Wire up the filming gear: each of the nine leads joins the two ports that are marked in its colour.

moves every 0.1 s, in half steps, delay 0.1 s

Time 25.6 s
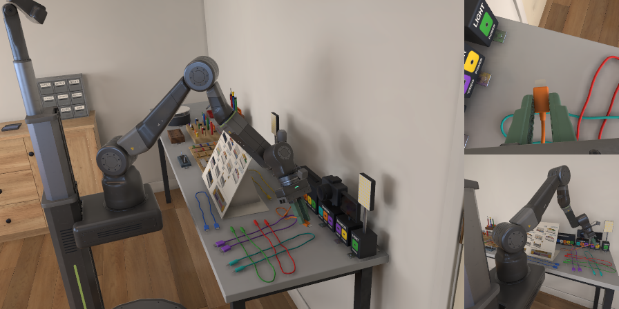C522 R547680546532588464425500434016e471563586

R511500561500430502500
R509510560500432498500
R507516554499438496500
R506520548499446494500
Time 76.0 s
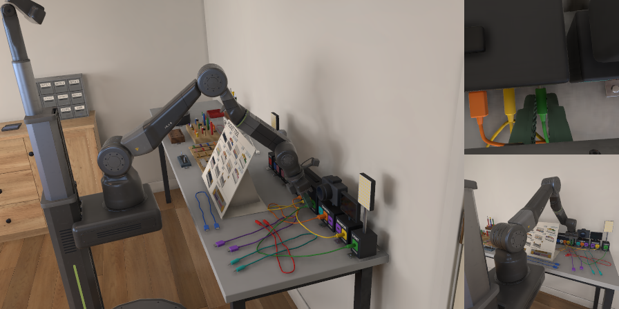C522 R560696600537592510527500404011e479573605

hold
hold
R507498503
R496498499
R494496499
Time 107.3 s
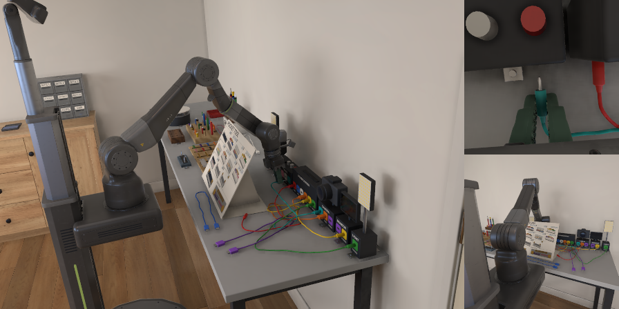C522 R538697655517598505527500404011e467570638

hold
hold
hold
R500500498
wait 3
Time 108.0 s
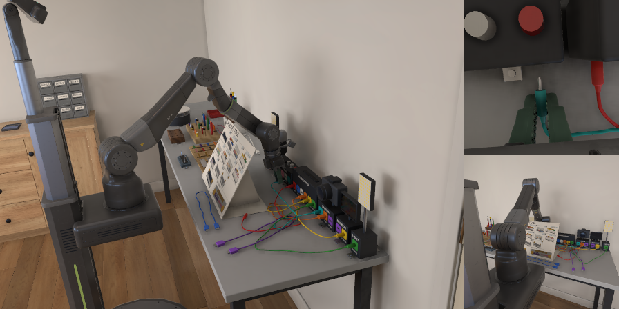C522 R538697655517598505526500404011e467570638

R504496499
R508496500
R511498502
R509498502
R509498502
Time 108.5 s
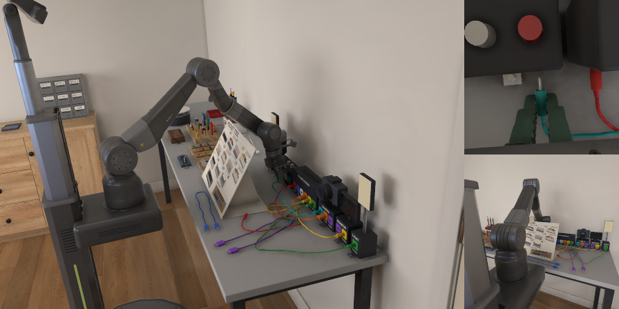C522 R539697655517598505526500404011e468571638

R511498502
R513498503
R511498504
hold
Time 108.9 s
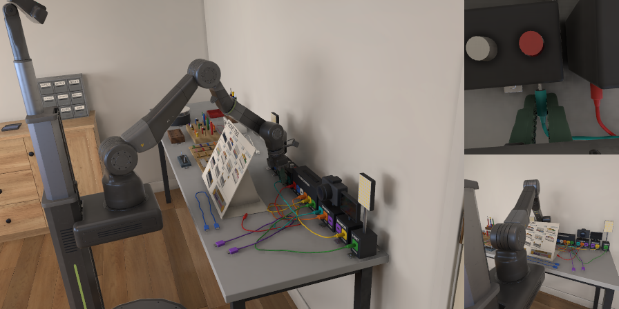C522 R542697655517598505527500404011e469573638

R504496499
hold
hold
R511496502
R517496503
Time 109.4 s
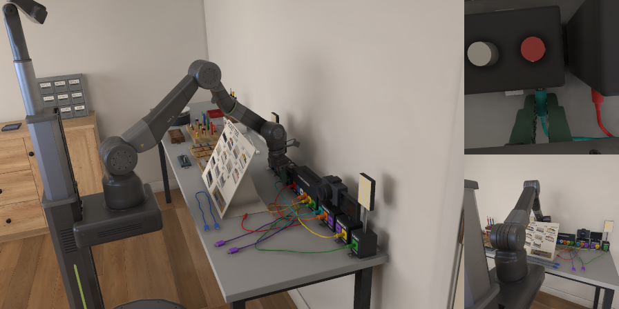C522 R542697656516599505527500404010e469573638

R519496504
R521496504
R526496505
R524496505
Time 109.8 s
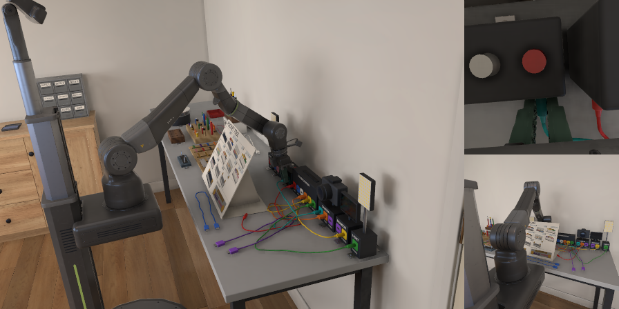C522 R545697656516599504527500404011e470575639

hold
R524496505
hold
R524496505
R522496506
